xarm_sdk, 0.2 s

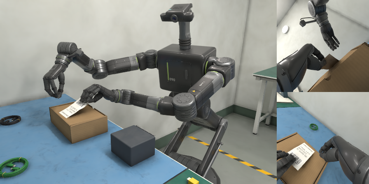R 685 -265 146, 3 21 -98, 99 12 5, 0, tips 14 43 124, 21 52 126, 4 53 124, -12 51 122, -27 53 110. L 614 -188 117, 92 -14 -36, -32 26 -91, 0, tips 15 -43 123, 17 -53 125, 6 -51 124, -12 -46 120, -28 -50 109. Base. Camera 1153 591 459, -72 -62 -31, -65 76 0
right.set_servo_cartesian([685.0, -265.3, 146.2, 176.8, -11.9, 97.4])
right.set_gripper_position(0)
right.move_thumb(14.3, 42.8, 123.5)
right.move_index(21.2, 52.5, 125.8)
right.move_middle(3.8, 53.0, 124.5)
right.move_ring(-12.3, 50.7, 121.5)
right.move_little(-27.1, 52.7, 109.5)
left.set_servo_cartesian([613.9, -187.7, 117.5, -111.7, 11.3, -103.1])
left.set_gripper_position(0)
left.move_thumb(15.2, -42.5, 123.2)
left.move_index(17.0, -52.6, 124.6)
left.move_middle(5.6, -50.7, 124.4)
left.move_ring(-11.6, -46.1, 120.2)
left.move_little(-27.9, -50.1, 109.3)
base.move(0.0, 0.0, 0.0)

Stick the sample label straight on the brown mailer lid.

right.set_servo_cartesian([685.2, -265.1, 145.9, 176.8, -12.0, 97.4])
right.move_thumb(14.9, 46.3, 122.9)
right.move_index(20.8, 49.5, 124.9)
right.move_middle(3.8, 52.9, 124.5)
right.move_ring(-12.3, 50.6, 121.5)
left.set_servo_cartesian([607.7, -186.7, 104.2, -120.1, 10.7, -104.1])
left.move_thumb(16.7, -64.4, 113.3)
left.move_index(19.4, -37.3, 117.9)
left.move_middle(4.8, -42.7, 120.0)
left.move_ring(-11.6, -46.0, 120.1)
left.move_little(-27.8, -50.1, 109.3)
base.move(0.1, 0.0, 0.0)
